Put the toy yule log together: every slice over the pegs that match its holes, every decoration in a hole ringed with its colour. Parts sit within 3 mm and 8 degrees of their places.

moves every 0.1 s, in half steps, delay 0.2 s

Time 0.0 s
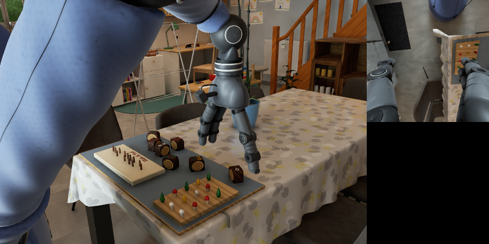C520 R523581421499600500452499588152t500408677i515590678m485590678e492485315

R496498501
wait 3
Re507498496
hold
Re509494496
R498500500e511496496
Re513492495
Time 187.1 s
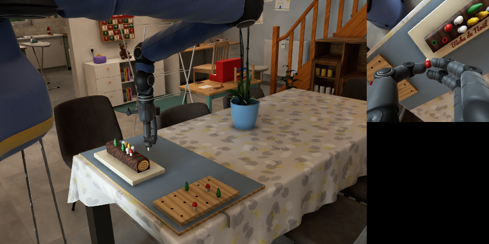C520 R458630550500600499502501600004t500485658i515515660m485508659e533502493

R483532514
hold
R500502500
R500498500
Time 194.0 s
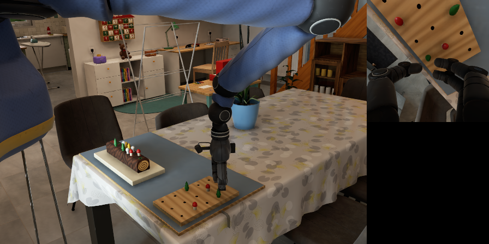C520 R526648495500600500503500600023t500476658i515523660m485522660e565500416

R498498500
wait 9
R498516498
R498534498
R497538497
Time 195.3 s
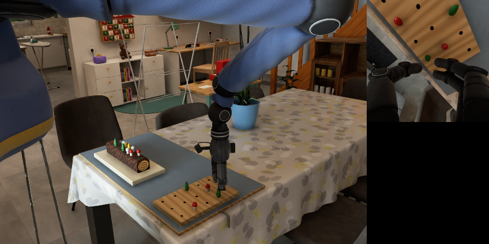C520 R526649495500600500503500600023t500476658i515523660m485522660e565501417

R498530498
R496522499
R496518499
hold
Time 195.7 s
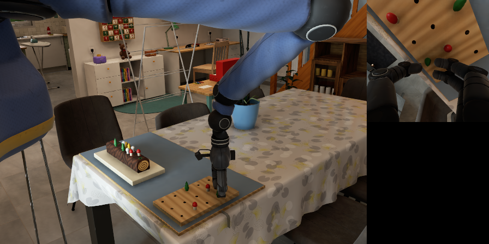C520 R526657495500600499503501600023t500476658i515523660m485522660e564505419

hold
hold
hold
Rt500506500i500495500m500495500
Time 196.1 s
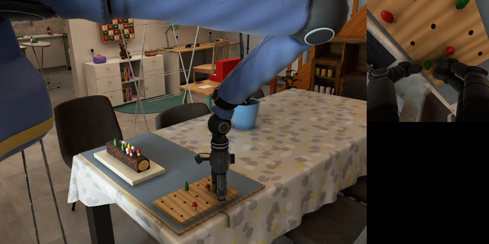C520 R526659495500600500503500600023t500476658i515523660m485522660e564505419

hold
R498498498i500495500m500495500
Rt500503500i500495500m500495500
Ri500495500m500495500
Rt500503500i500495500m500495500
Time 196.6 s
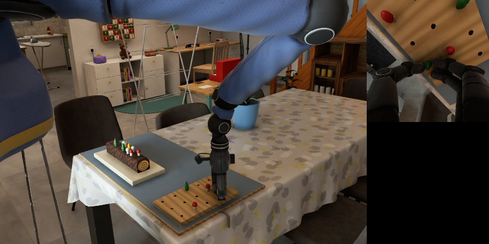C520 R526659495500600500503500600011t500482658i515517660m485516660e564505419

Rt500503500i500494500m500495500
Rt500499500i500500499m500495500
Rt500499500i500499499m500498500
Rt500502498i500497498m500500499
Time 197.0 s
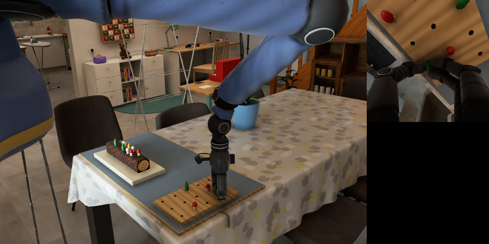C520 R526659495500600500503500600005t500484659i515513661m485510660e564505419

Rt500504498m500500499
hold
R498492500i500496499
R498486500
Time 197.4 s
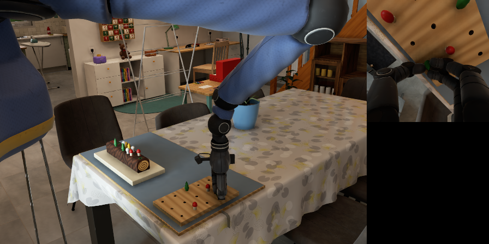C520 R526659495500600500503500600004t500485658i515513660m485509659e564505419

R498480498
R498476498m500499500e503486495
R496456501500498500500e504478491
R491426506500492500500e505470485
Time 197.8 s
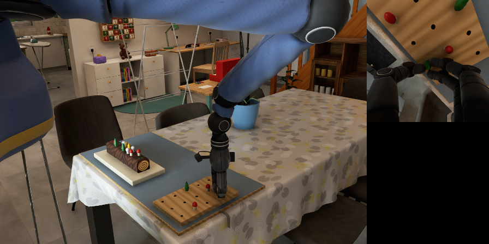C520 R526656495500600500503500600004t500485658i515513661m485509659e565504418

R472410524500484500500e503468503
R441418551498476500500e499474545
R418436575498468500500e490482590
R405452590498464498500
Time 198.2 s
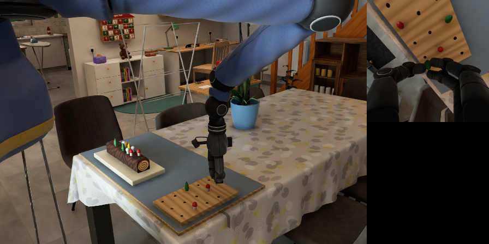C520 R520640500500600501493499600003t500485658i515513661m485508659e565497420

R399464593498460498500
R399470591498458500500e467500626
R400472589500458500500e463492622
R400470589500458500500e456492622
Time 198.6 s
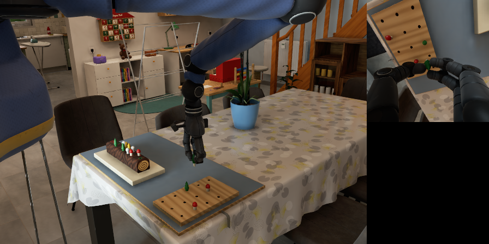C520 R501633519500600499465501594003t500485658i515513661m485508659e560496445

R399470591500456500500e452492619
R401472591500456500500e445492616
R399472593500454500500e439488615
R403472590500454500500e435488608
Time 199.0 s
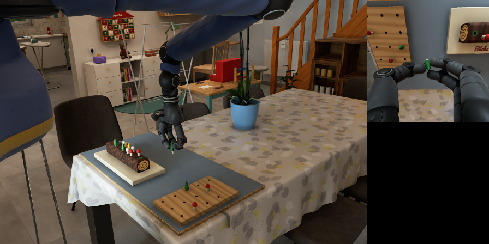C520 R480627538500600500438500578003t500485658i515513661m485508659e549494471

R401470591502454500500e427486608
R400472589502454500500e425484600
R400472589502456500500
R399474591500456500500
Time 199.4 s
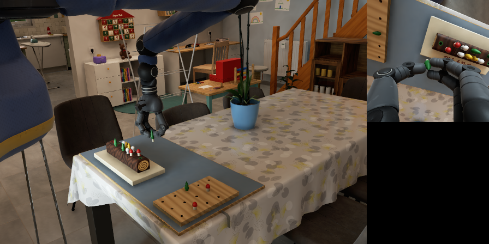C520 R460622557500600500416501554003t500485658i515513661m485508659e533490494

R401480591500458500500e407490591
R399488591500458500500e404492586
R401500591502460500500
R402518586502462500500i500495498
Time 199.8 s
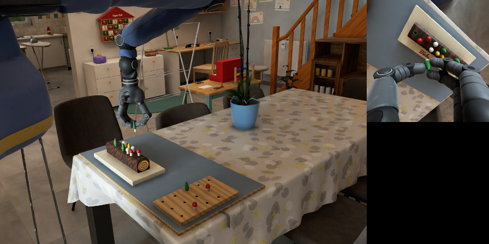C520 R440618576500600499403500525003t500485658i515513661m485508659e513487513

R415536579502464502500e401522564
R431572560502468500500
R458582535502476500500
R481574514502486500500
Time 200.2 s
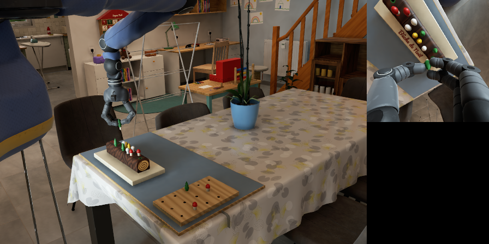C520 R422627592500600499400500499003t500485658i515512661m485508659e492492527

R498544502
R499520496
hold
R498498498502500500500
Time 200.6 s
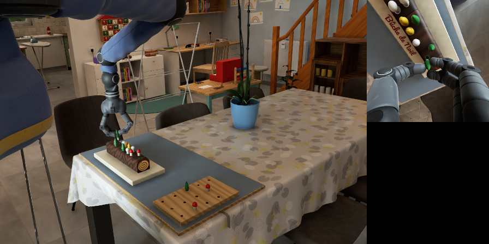C520 R420638595500600499400500492003t500485658i515512661m485508659e487499529

hold
hold
hold
hold
hold
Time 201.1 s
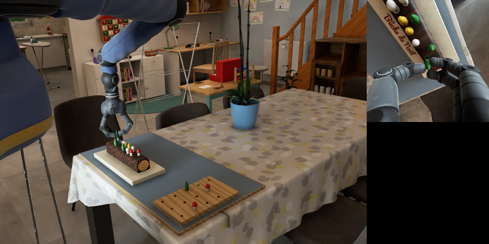C520 R420638595500600500400500492003t500485658i515512661m485508659e488499529

hold
R497498497
hold
hold
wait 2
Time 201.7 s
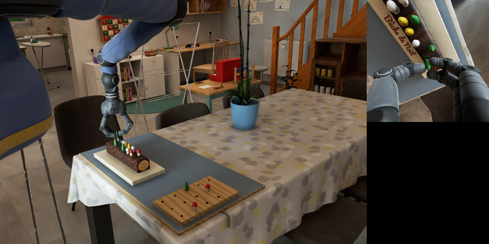C520 R420638594500600500400500492003t500485658i515512661m485508659e488499529

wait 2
R500500498500500502500
R499504496498500502500
R499506494498500502500
R497506495498500502500
R498506498
R498506500
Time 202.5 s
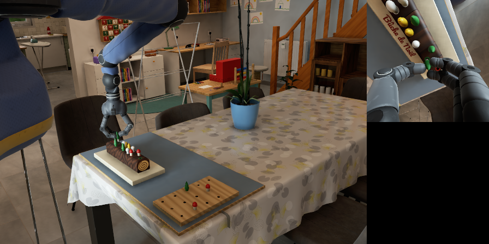C520 R420639594499600499400499492003t500485658i515512661m485508659e489501528

R498506500
R500508500
R500508500
R500508500
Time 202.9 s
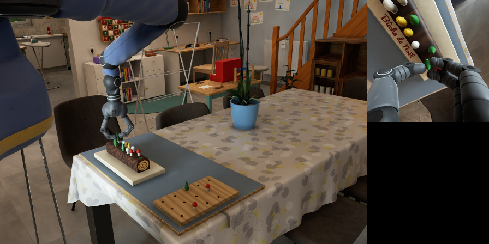C520 R420641594498600499400498492003t500485658i515512661m485508659e488502528

R498508498
R498510498
hold
hold
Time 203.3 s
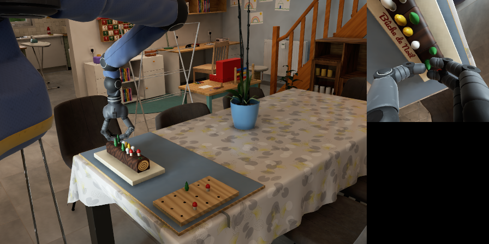C520 R420643594498600499400498492003t500485658i515512661m485508659e488504528

hold
R498498498t500501500i500497499
R498500498t500501500i500499500
R498498498t500498500i500502500m500502500e495498503
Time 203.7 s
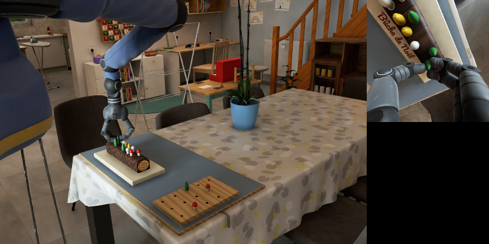C520 R420644594498600499400498492003t500485658i515512661m485508659e488504528

Rt500497500i500503500m500503500
R498496498t500496500i500504500m500505500
R498490498t500492500i500508499m500511500
R498470498t500494500m500511501
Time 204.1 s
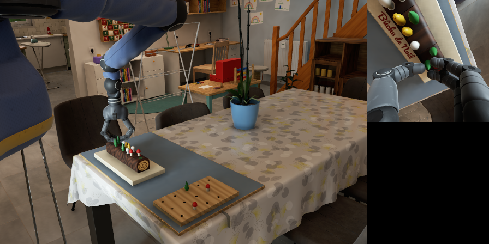C520 R420644594498600499400498493008t500482659i515515661m485510659e488503528

R499444496t500497500
R508412488500496500500
R521394475500494500500e545428480
R549408451500492500500e566430466
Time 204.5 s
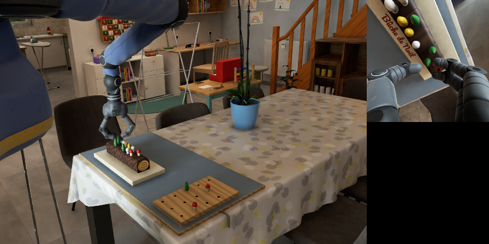C520 R421636593498600499400498492023t500476659i515522660m485521660e492497527

R577440429500488498500
R592474413498486498500
R595498408498486500500
R595512410498488500500e591496426
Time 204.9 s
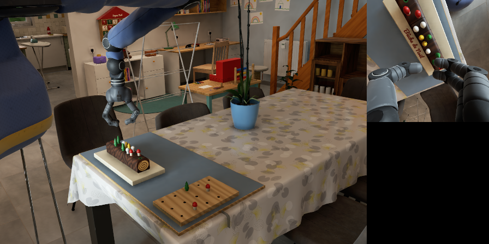C520 R433620582499600500401499485023t500476659i515522660m485522660e509485517

R593522409498486498500e583500427
R593528409498486498500e578500424
R591530409500486498500
R593532409500486498500
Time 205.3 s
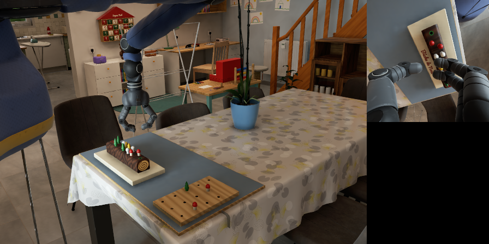C520 R453623564499600500403499475023t500476659i515522660m485522660e527484501

R591532409500484500500e571508411
R594532411500484500500
R594532411500486498500
R594532411500486498500e559510402
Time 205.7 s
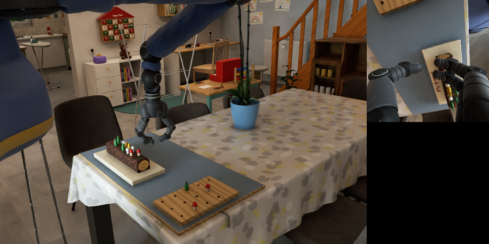C520 R473630545499600500406499465023t500476659i515522660m485522660e542485482

R592532411500486500500e552506399
R590532412500486500500
R590532412500488498500
R590534412500490498500
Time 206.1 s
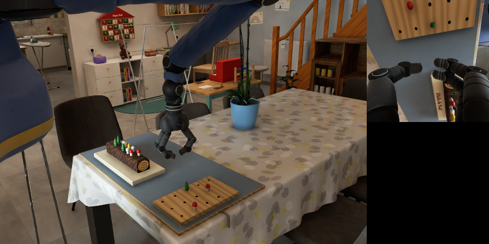C520 R493638527499600500411499455023t500476659i515522660m485522660e554486462

R583532419500490500500
R561530440500492500500
R535528464e514530448
R514516487500498498500e506530472
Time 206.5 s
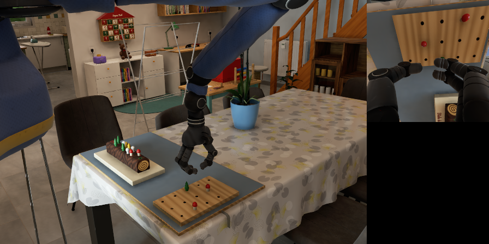C520 R511645510499600500414499448023t500476659i515522660m485522660e561489442

R503506493e503520485
Re500504498
hold
hold
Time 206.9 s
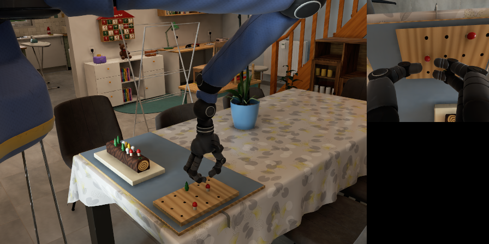C520 R515648507500600500415500447023t500476659i515522660m485522660e562493438

R498498498
hold
hold
hold
hold
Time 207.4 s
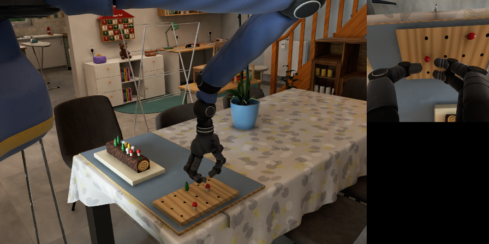C520 R515649507500600500415500447023t500476659i515522660m485522660e562493438

R496496501
hold
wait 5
R498516500e501524494
R498532500e498544492
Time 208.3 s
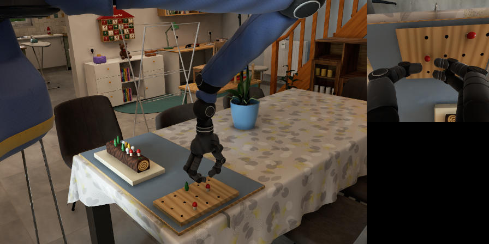C520 R514648507500600500415500447023t500476659i515522660m485522660e562493438

R498536498
R498526500
R498522500502500500500
R498516500
